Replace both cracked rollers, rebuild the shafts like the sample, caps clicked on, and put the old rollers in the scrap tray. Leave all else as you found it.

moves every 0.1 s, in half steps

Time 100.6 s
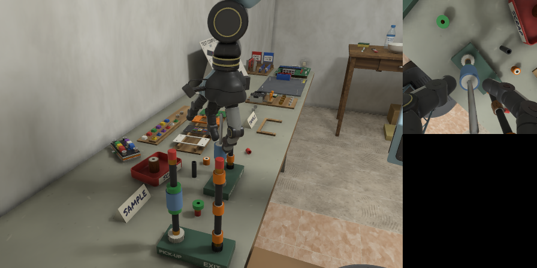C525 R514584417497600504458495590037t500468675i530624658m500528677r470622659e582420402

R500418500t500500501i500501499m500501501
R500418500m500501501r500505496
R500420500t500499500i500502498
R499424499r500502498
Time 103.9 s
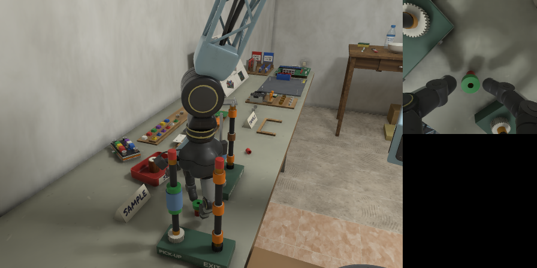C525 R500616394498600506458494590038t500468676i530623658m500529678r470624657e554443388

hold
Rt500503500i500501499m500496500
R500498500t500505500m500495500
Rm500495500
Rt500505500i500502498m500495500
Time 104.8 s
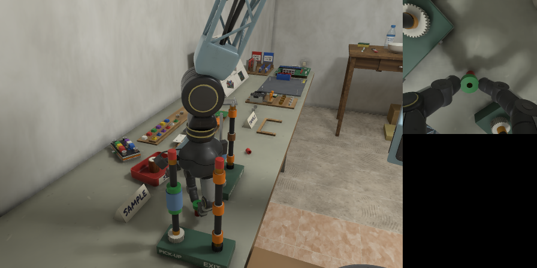C525 R500615394497600506458494590023t500475676i530622660m500522679r470624657e555443388

R501492501t500506498i500499501m500490496r500494505
R500482500t500509497i500495504m500485494r500493506
R500458500t500509497i500492506r500492506
R500434500t500510497i500491507m500486495r500492506
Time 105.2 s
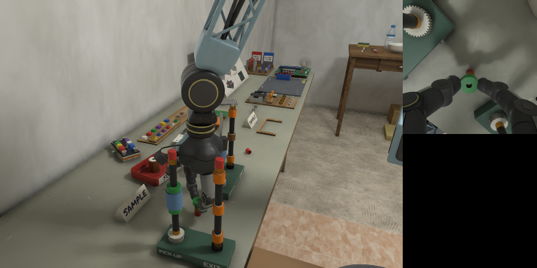C525 R500612394497600505458494590021t500475676i530616664m500520678r470618663e557440388

R501408501i500492506r500492506
R501394501i500492505r500492505
R501386501i500496502r500492505
R503386503i500498501r500492505
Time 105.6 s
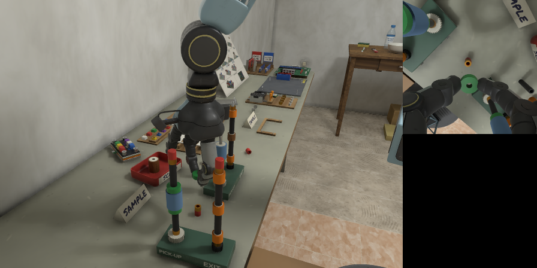C525 R500591394497600505458494590021t500476676i530607671m500520678r470608669e571428390

R506388508i500495503r500492505
R512390520i500493504r500492505
R523398539
R533408555
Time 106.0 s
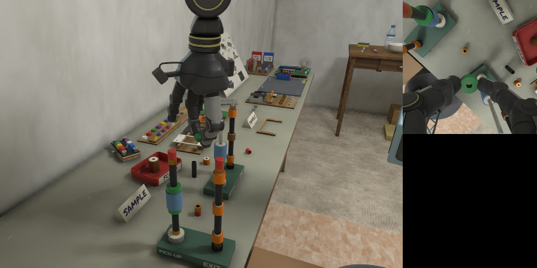C525 R502569398497600505458494590021t500476676i530601674m500520678r470599675e587418393

R543422567i500497501r500499500
R546432573
R542448569i500497501
R535464556i500496501r500498501
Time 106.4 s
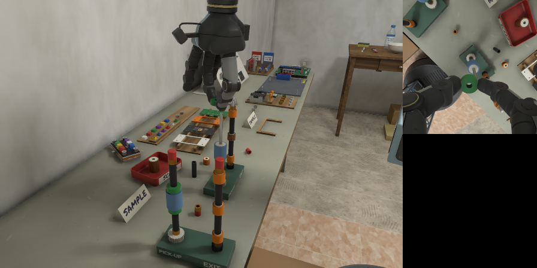C525 R511555411497600505458494590021t500476676i530598675m500520678r470598675e602411399

R520488537
R512508520
R504514507
hold
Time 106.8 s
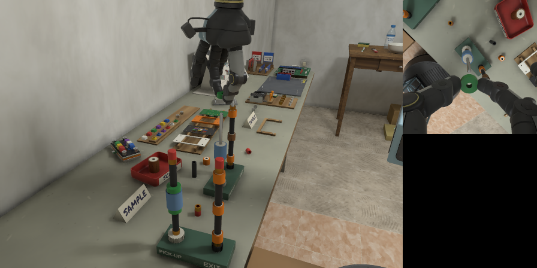C525 R514555416498600505458494590021t500476676i530594676m500520678r470596676e604410401

R500500500
hold
hold
R500518500
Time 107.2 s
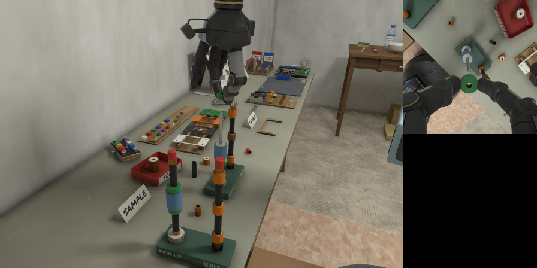C525 R514555416497600505458494590021t500476676i530594676m500520678r470596676e604410401

R499534501499500501500
R499544501497500500500
R499540501497500500500
R501530501
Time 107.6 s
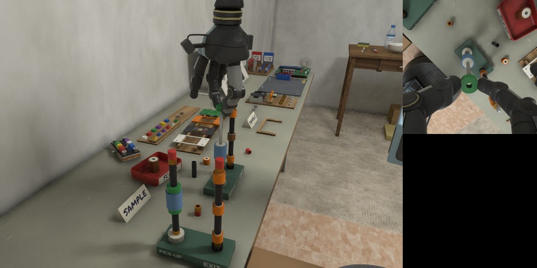C525 R514563417498600504458495591021t500476676i530594676m500520678r470596676e598412401

R501520501
R500516500
R500518500
R501532499
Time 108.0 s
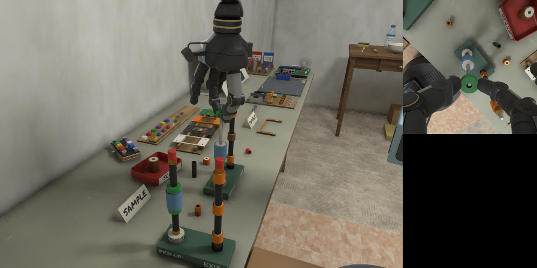C525 R514567417497600504458495591021t500476676i530594676m500520678r470596676e595414401

R501546499
R500556500
R500560500
R500558500
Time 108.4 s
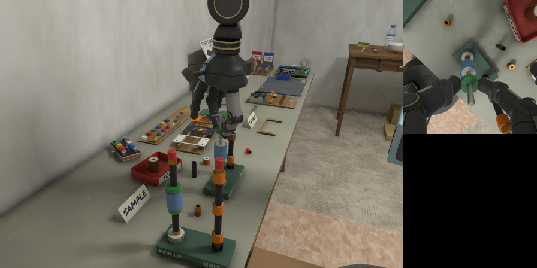C525 R514578417498600504458496591021t500476676i530594676m500520678r470596676e588417402

R500552500
R500538500
R501524501
hold
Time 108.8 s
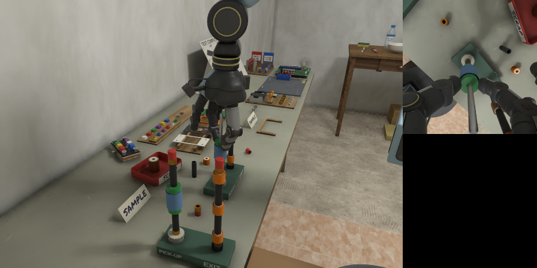C525 R514585417497600504458495590021t500476676i530594676m500520678r470596676e581421402

R500502500
hold
R500502500
hold
Rt500505498m500493498
Rt500501500m500499500
Rt500499500m500501500
Rt500499500
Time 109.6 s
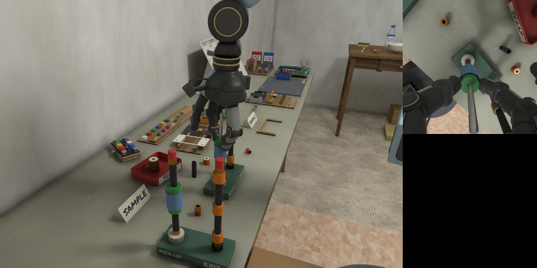C525 R514585417497600504458495590023t500476676i530594676m500522678r470596676e581421402

Rt500498500m500501500
Ri500502499m500501500r500502499
Rt500495500i500504498m500506500r500504498
Rt500492500i500516492m500508500r500516491
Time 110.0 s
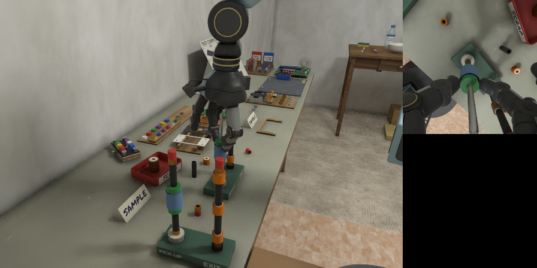C525 R514585417497600504458495590027t500473676i530596675m500524678r470597675e581421402

Rt500493500i500520489r500520488
Rt500497500i500516490m500503500r500520487
Ri500514490
Rt500501500i500511492r500506495
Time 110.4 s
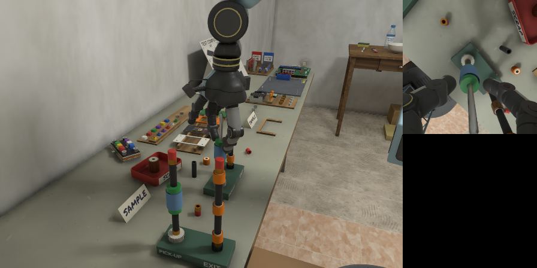C525 R514585417497600504458495591039t500467676i530616664m500530678r470618663e581421402

Rr500505496
Ri500504497r500505496
Rr500504496
hold
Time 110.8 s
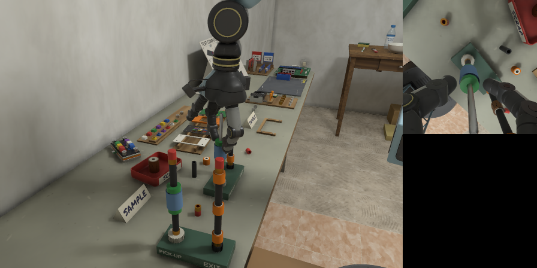C525 R514585417497600504458495591038t500468676i530624658m500530678r470623659e581421402

Rr500503497
R500496500t500502500m500498500r500503497
R500478500t500505500m500495500
R500456500
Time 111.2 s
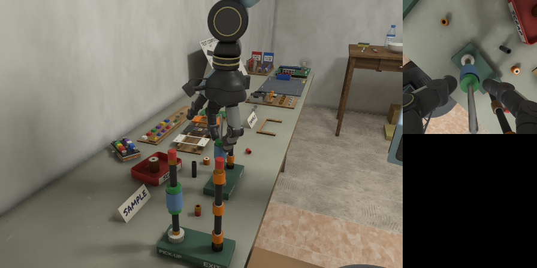C525 R514584417497600504458495591035t500470676i530624657m500528678r470621660e582420402

R503430500t500505500m500495500
R503416500t500501500m500499500
R500408500t500504499i500498501m500494498r500503497
R499410501t500501500i500500499m500499500r500504496
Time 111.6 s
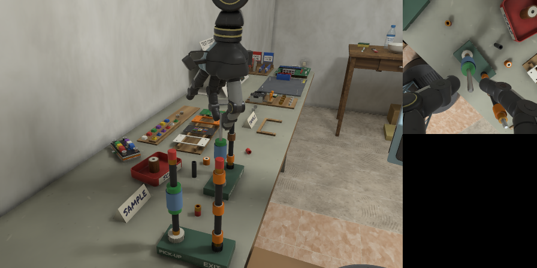C525 R514568417497600504458495591027t500474676i530624658m500524678r470620661e594414401

R492420509t500501500i500501499m500498500
R485438519500504500500t500504499i500498502m500494499r500503497
R472468531501516499500t500501500i500501500m500500501r500505495
R460494544501528499500t500502500m500498500r500505495
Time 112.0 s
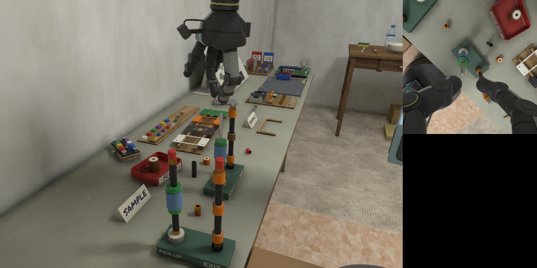C525 R511555420497600504462495592020t500476675i530623658m500519677r470619662e601411402

R446516556501534499500t500500501m500503501
R441532563501536499500
R447556557501532499500r500506495
R457578544500526500500
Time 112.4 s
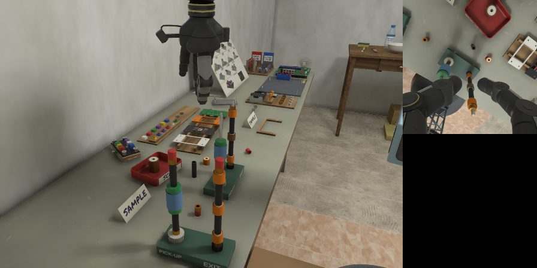C525 R500561432500600505485495599022t500476676i530625657m500522678r470620662e586418404

R473598527501514501500r500503497
R490608513r500503497
R499612501
R501610499r500502498
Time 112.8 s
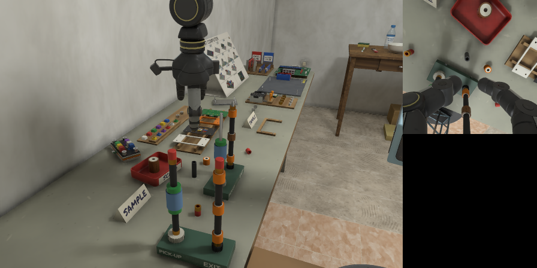C525 R497582435500600506491494599023t500476676i530625657m500522678r470624657e571428406

R501606499
R501596499
R501572499
R500548500
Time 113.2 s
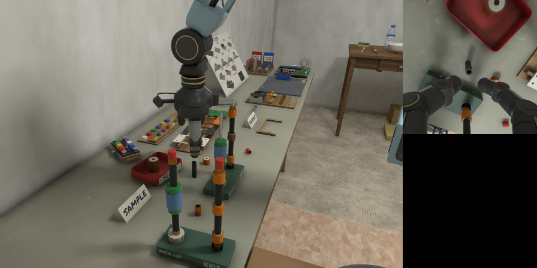C525 R497602435500600506491494599023t500476676i530625657m500522678r470625657e559437407

R500522500
hold
hold
hold
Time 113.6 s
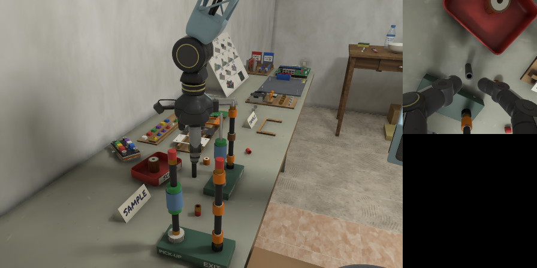C525 R497604435500600506491494599023t500476676i530625657m500522678r470625657e558439408

hold
R500514500
R500526500
R500538500
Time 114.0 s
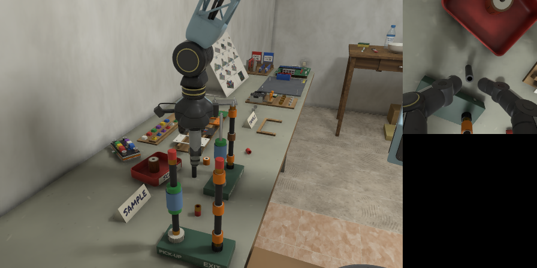C525 R497608435500600506491494599023t500476676i530625657m500522678r470625657e556440408

R500540500
R501534501
R501522501
R501510501
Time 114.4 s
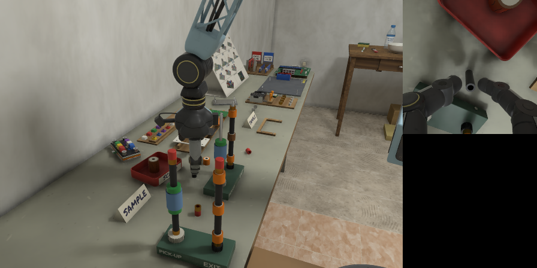C525 R497614435500600506491494599023t500476676i530625657m500522678r470625657e552444409

hold
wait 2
Rt500504500m500497500
Rt500505500m500495500
Rt500505500
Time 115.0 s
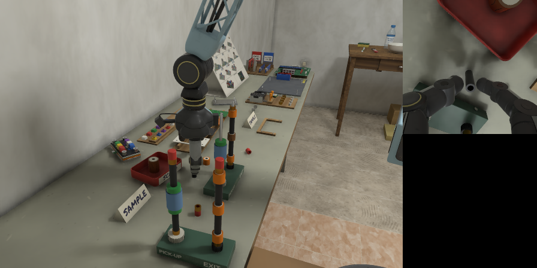C525 R497614435500600506491494599016t500479676i530625657m500519678r470625657e552445409

Rt500505500m500495500
Rt500505500m500495500
Rt500505500m500495500
Rt500502499m500497499
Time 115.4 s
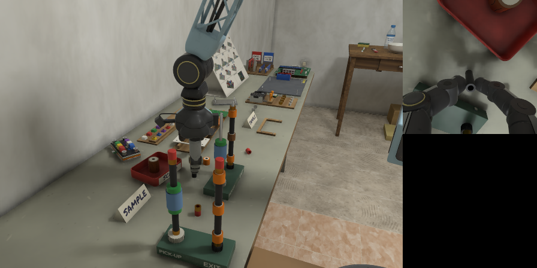C525 R497614435500600506491494599010t500483677i530625657m500516679r470625657e552445409

Rt500505497i500498502m500492496r500496504
Rt500508496i500493506m500486494r500493506
Rt500509496i500491508m500485494r500493506
R500496500i500491507r500492506
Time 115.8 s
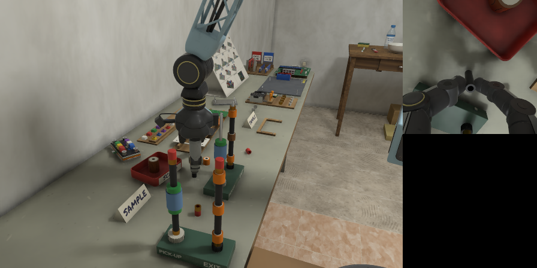C525 R497614435500600506491494599008t500484675i530618663m500515678r470618662e552445409

R500488500i500492506r500492506
R500468500t500509497i500493505r500492506
R500442500i500497502r500492505
R501416499r500492505
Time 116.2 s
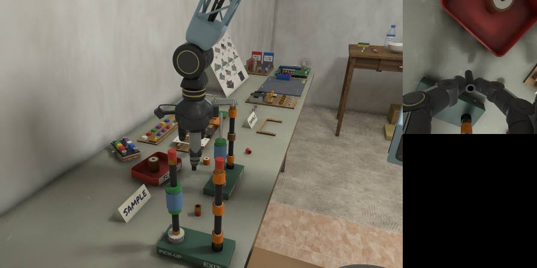C525 R497606435499600506491494599008t500484676i530606671m500515678r470609669e556441408

R501394499i500501499r500492505
R501384499r500492505
R501382501
R507384496
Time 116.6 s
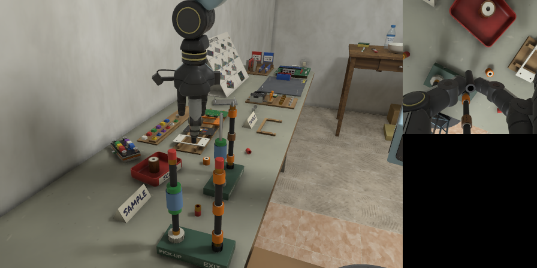C525 R497583435499600506491494599008t500484676i530603673m500515678r470600674e569429405

R513386487499496499500
R525390474499488499500
R538398461501478499500
R547408448501470499500
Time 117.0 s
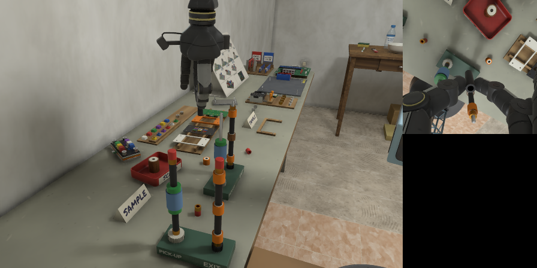C525 R503561429498600506481494598008t500484676i530603674m500515678r470600675e587418403

R556416440501466499500
R554432444499466499500
R546450453499470499500
R531474466500480497500
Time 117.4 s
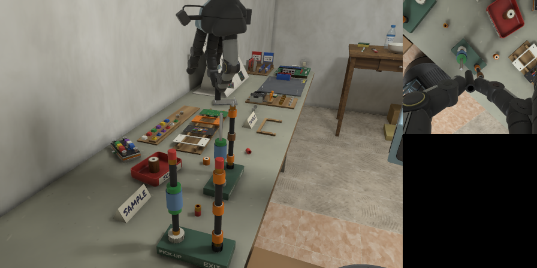C525 R513548419497600506460493591008t500484676i530603674m500515678r470600675e605410401

R517500480500490497500
R507512490
R503510497
hold
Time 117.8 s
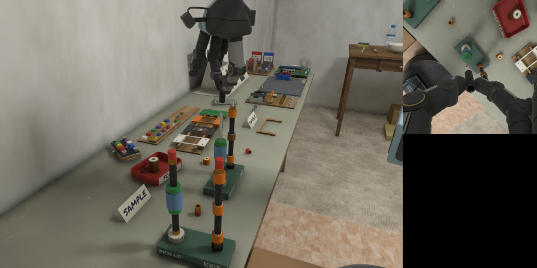C525 R514550417498600506457494590008t500484676i530603674m500515678r470600675e607409401

hold
hold
R500518500
R499532499
R499536499
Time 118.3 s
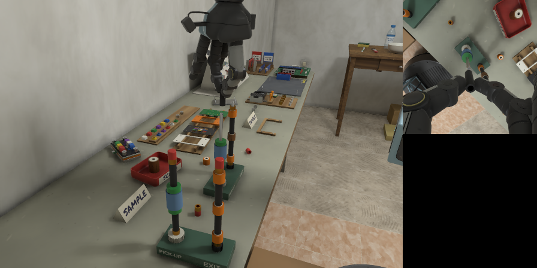C525 R514553417498600505457494590008t500484676i530603674m500515678r470600675e605410401

R500528500
R503518500
R500516500
R499522499
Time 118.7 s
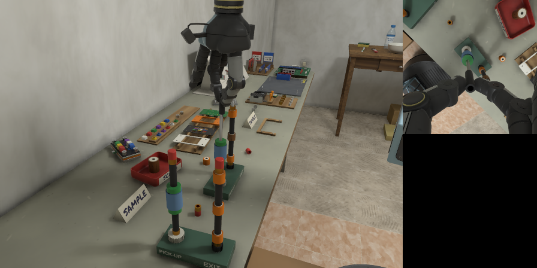C525 R514557416498600506457494590008t500484676i530603674m500515678r470600675e602411401

R500534500
R501546501
R500556500
R500560500
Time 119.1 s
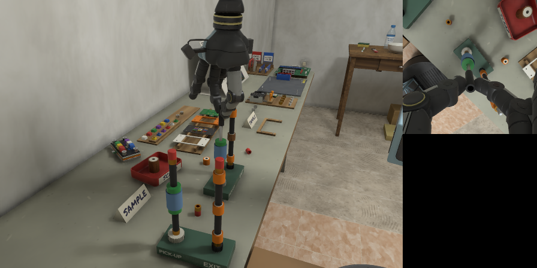C525 R514566416498600506457494590008t500484676i530603674m500515678r470600675e596413400

R500554500
R501538501
R500524500
hold
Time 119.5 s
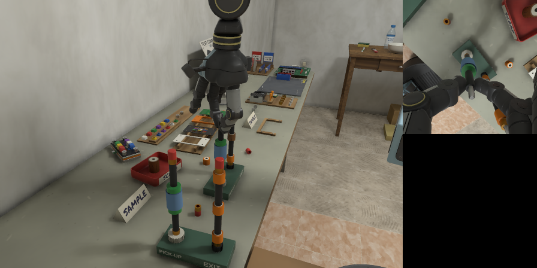C525 R514575417498600506457494590008t500484676i530603674m500515678r470600675e589416400

hold
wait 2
Rt500504498i500503498m500493497
Rt500499500i500501500m500499500
Rm500501500
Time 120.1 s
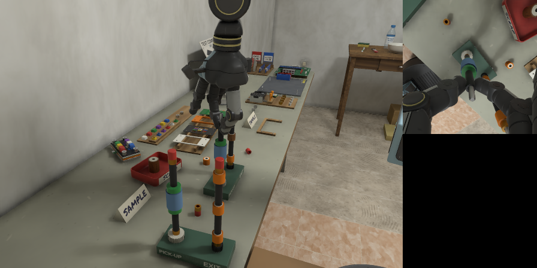C525 R514575416498600506457494590009t500483676i530602674m500516678r470600675e589416400

Rt500499500
Rt500499500m500501500
Rt500498500r500502499
Rt500494500i500503498m500505500r500505497
Rt500494500i500512492m500506500r500514491
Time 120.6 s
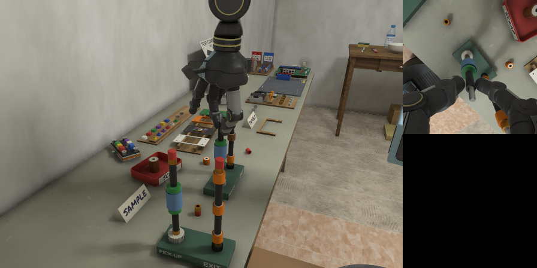C525 R514575416498600506457494590016t500479676i530605672m500519678r470603673e589416400

Ri500513491m500504500r500515491
Ri500511492r500515490
Ri500507495r500512490
Rr500509493
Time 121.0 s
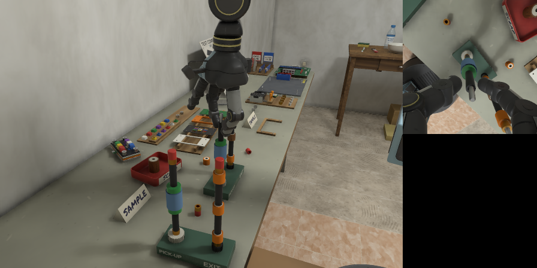C525 R514575416498600506457494590023t500476676i530617664m500522678r470620661e589416400

Ri500505496r500506495
Ri500507494
Rr500501499
hold
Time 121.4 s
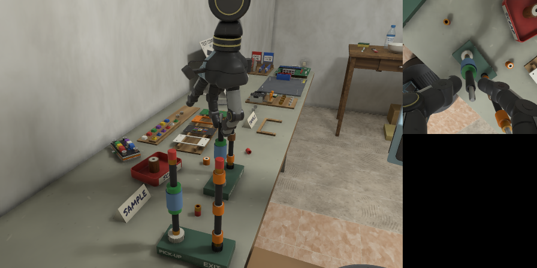C525 R514575416498600506457494590023t500476676i530623658m500522678r470624658e589416400

Ri500502498
R501498501t500499500m500501500r500502498
R501482501
R501460501i500502498
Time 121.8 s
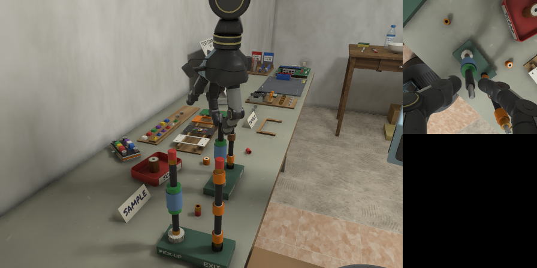C525 R514573417498600506457494590024t500475676i530623659m500523678r470622659e590416400

R500434500
R500422497
R494426489
R487444479
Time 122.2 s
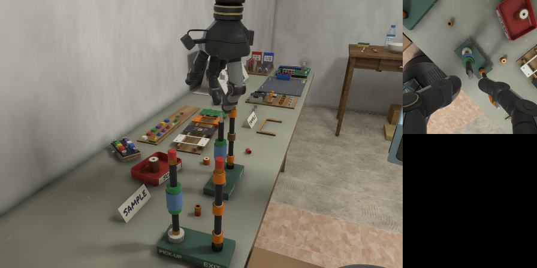C525 R514558415497600506458494590024t500475676i530623659m500523678r470622659e600412400

R473480459
R461512440
R452540426
R451554424
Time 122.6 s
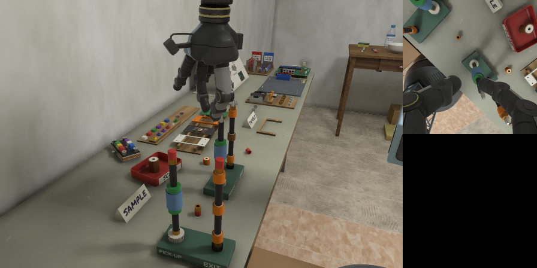C525 R505561403498600506457494590024t500475676i530623659m500523678r470622659e595414397

R460572435
R468588449
R481602471
R491608486
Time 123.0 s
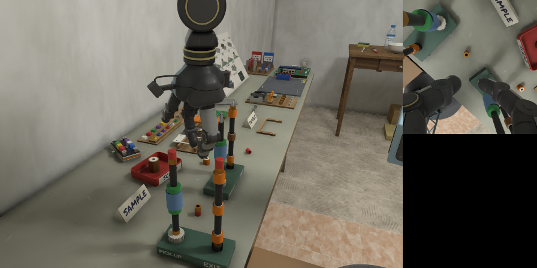C525 R500580394498600506457494590024t500475676i530623659m500523678r470622659e580422391

R499612499
R500610500
R501606501
R501596501
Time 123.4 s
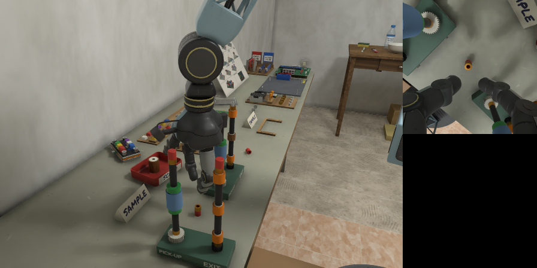C525 R500602394498600506457494590024t500475676i530623659m500523678r470622659e565433389

R501572501
R500548500
R500522500
hold
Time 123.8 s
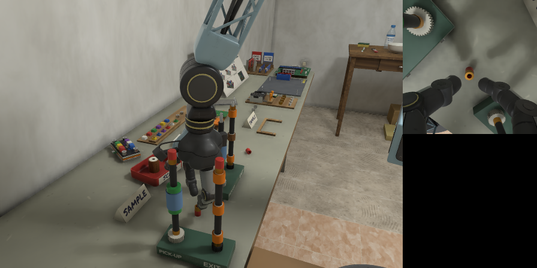C525 R500611394498600506457494590024t500475676i530623659m500523678r470622659e558440388

hold
hold
hold
R500510500
R500520500
